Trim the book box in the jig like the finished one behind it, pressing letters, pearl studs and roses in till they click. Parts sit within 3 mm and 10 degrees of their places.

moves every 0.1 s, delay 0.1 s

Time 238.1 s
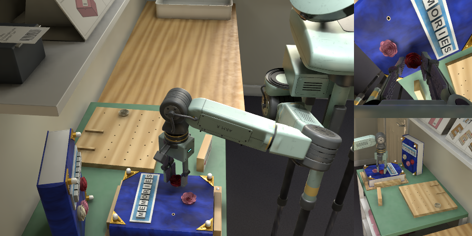C535 R496689443500600500419500559038e582649427

hold
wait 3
R500502500
R500504500
R501505500
R501505500
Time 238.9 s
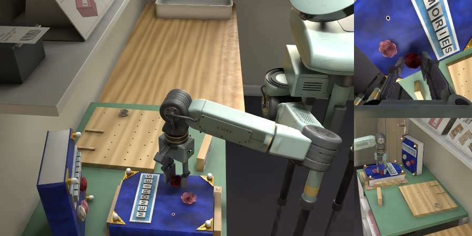C535 R496691443500600500419500559038e582650426

R500505501
R500506501
R500505500
hold
R500500500
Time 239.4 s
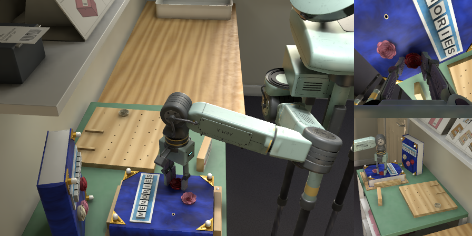C535 R496693443500600500419500559038e583651426

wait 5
R500503500
R500505500
R500506500
R500507500
hold
R500506501
R500503501
R500500501
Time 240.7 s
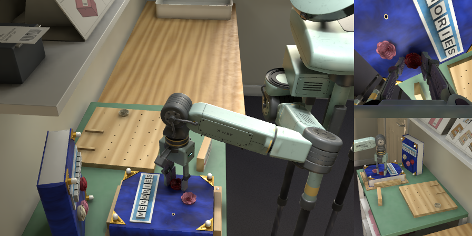C535 R496693443500600500419500559038e583651426

R500499501
hold
hold
R500500500
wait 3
R500500500500500500510
hold
hold
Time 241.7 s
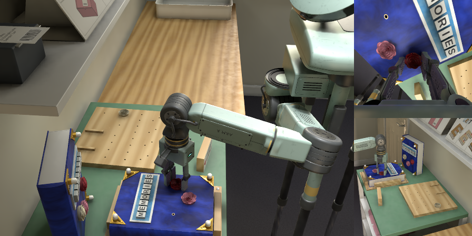C535 R496693443500600500419500559042e583651426

hold
hold
hold
R500489501
R498478504500500500505
R491476519
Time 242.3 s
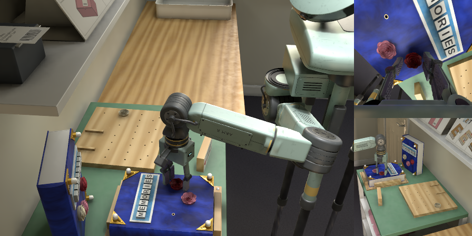C535 R496690443500600500419500559049e582648427

R482482537
R475489552
R471495560500501500500
R470499564
R470500565
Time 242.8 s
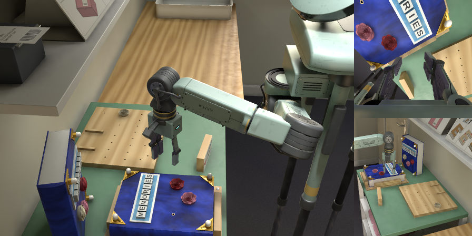C535 R485683466500600500420500560054e563640432

R470500563
R469500564501501501500
R469500564
R469500564e448500533
R469500564500501501500e444513535
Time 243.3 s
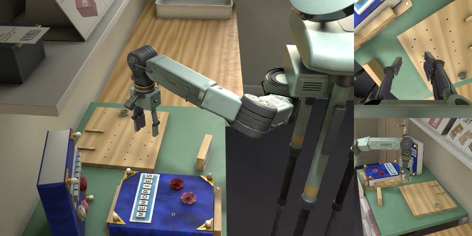C535 R469683500500600500420500560054e536636447

R469501564e446512541
R469501564
R470501563500501501500
R470506563
R471513559
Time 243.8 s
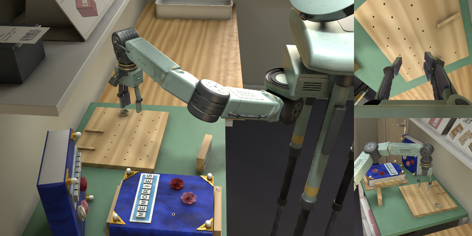C535 R453683535501600499421501562054e512639473

R477523546
R484530531501500501500
R491529516
R495523506
R498515501
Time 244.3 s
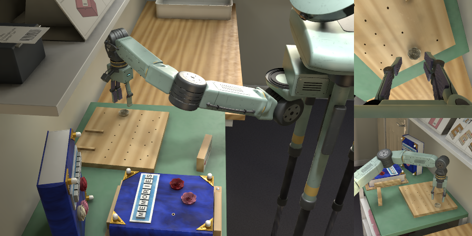C535 R444696553500600500421501562054e503645486

R500508500
R500503499
R500502499
hold
hold
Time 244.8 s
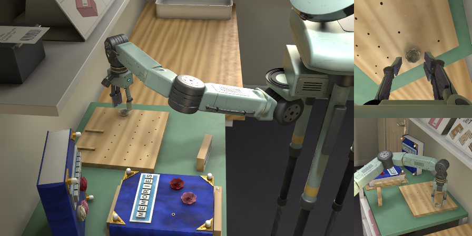C535 R444699553500600500421500562054e503646485

hold
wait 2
R499504500
R499508499
R500511499
R500511499
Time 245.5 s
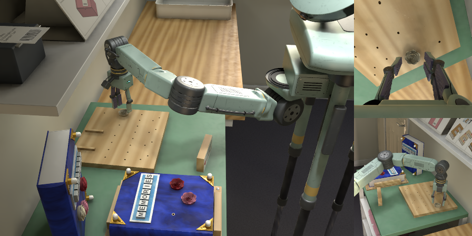C535 R444703553500600500421500562054e503648485

R500510500500501500500
R500509501
R500506500
R500503500
hold
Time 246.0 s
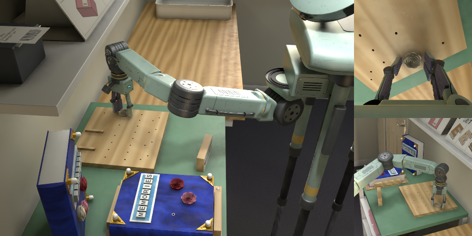C535 R444706553500600500422500562054e503649484

R500500500500500500482
hold
R500500500
hold
hold
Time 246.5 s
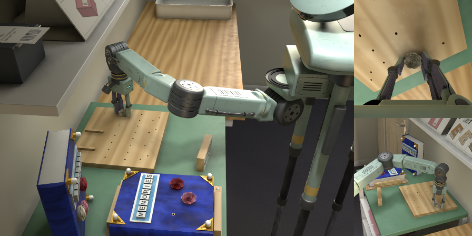C535 R444706553500600500422500562039e503649484

hold
hold
hold
R500490500
R500477499
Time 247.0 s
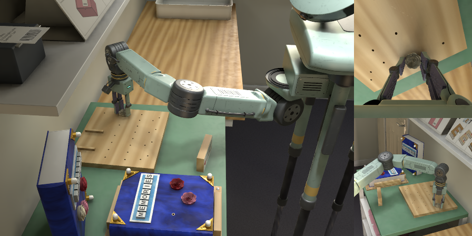C535 R444703553500600500422500562036e503649485

R502461496
R505452489
R510453471500499500500
R516463454
R521478442e527492454
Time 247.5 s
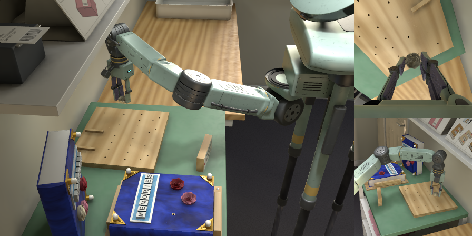C535 R448683542499600500421499562036e510638478

R524491437
R524499434
R524501433500499499500
R525501433
R525501433
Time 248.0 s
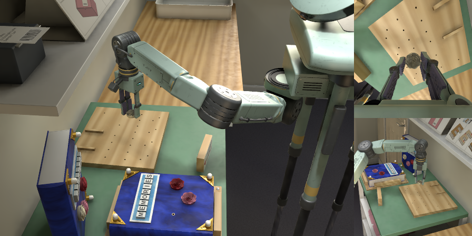C535 R460681508499600501421499561036e529638452

R524501434
R524501433499499499500
R524501433e541511472
R524500435
R524501433500499499500
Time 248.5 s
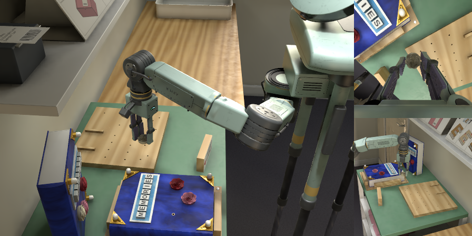C535 R473681473499600500420499560036e552643435

R524500434
R523500436
R524501434e537501491
R523502436e534494496
R523503437499499500500
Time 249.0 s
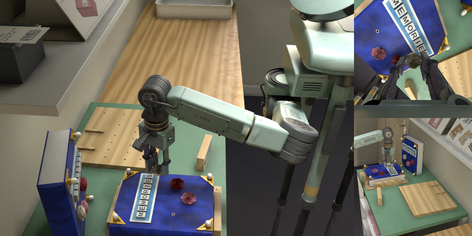C535 R485681438500600501420499560036e572645429

R521508444
R516513456
R511516470
R506515484
R502512494
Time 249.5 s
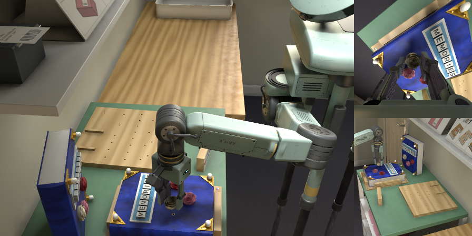C535 R493687417500600501419499559036e580649427

R500507498
R500503500
R500502500
hold
hold
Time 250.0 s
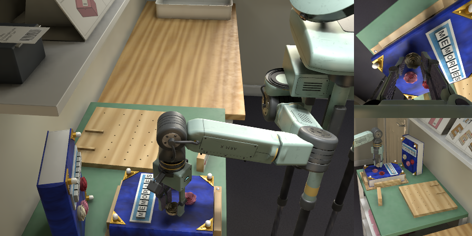C535 R493690417500600500419500559038e580650426

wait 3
R500501500
R501503500
R501505500
R501505500
R500505500
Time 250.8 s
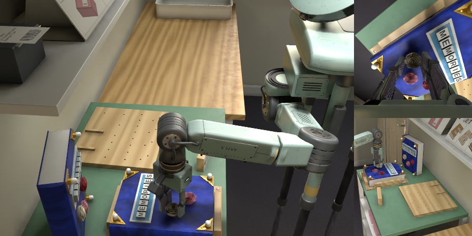C535 R493691417500600500419500559039e581651426

R500506500
R500505500
hold
hold
R500503500
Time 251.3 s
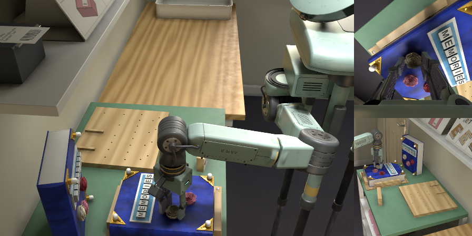C535 R493693417500600500419500559039e581652426

R500505500
R500507500
R500507500500500499500
R500506501500500499506
hold
R500502500
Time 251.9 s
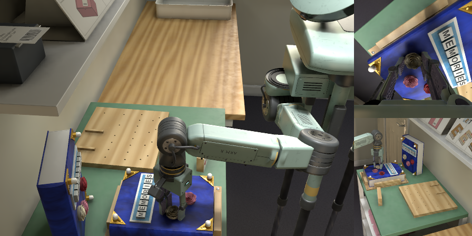C535 R493693417500600499419500559039e581652426

R500498500
hold
hold
hold
R500497501
R500496501
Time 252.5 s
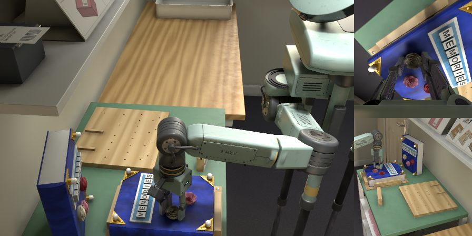C535 R493693417500600500419500559038e581652426

hold
R500497500
hold
hold
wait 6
R500499500501500501510
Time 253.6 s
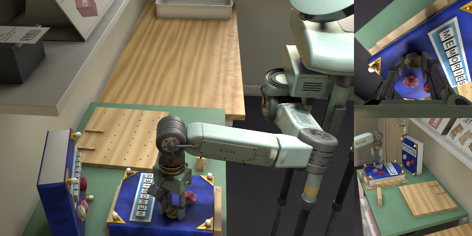C535 R493693417501600499419501559038e581651426

hold
R500500500
hold
hold
hold
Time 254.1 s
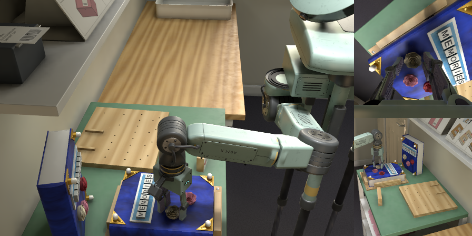C535 R493693417500600500419500559049e581651426

hold
hold
R500501500
R500502500
R500502500
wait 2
R500489500
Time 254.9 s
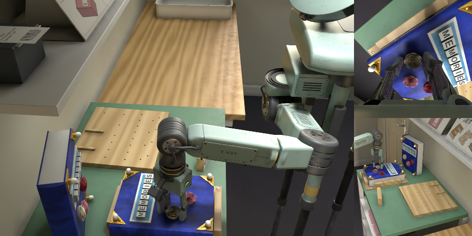C535 R493693417500600500419500559049e581652426

R501478501500500500540
R505469506500500500540
R510467511500500500540
R515467516500500500540
R517469518500500499540
